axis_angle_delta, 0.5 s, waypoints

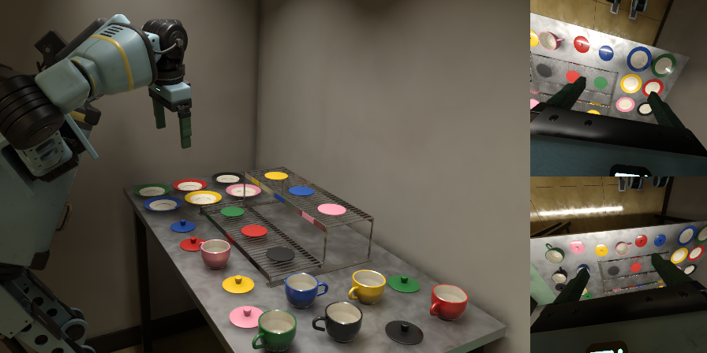R 300 -410 421, 11 19 -98, -17 97 17, 110. L 431 22 418, 0 0 -100, 0 100 0, 110. Base. Camera -9 -1395 666, 46 83 -32, 88 -48 3

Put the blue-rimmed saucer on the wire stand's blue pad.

right position: 1.3 -3.6 -5.5; rotation: 0.37 -0.32 0.87 16.9
left position: 0.0 0.0 0.0
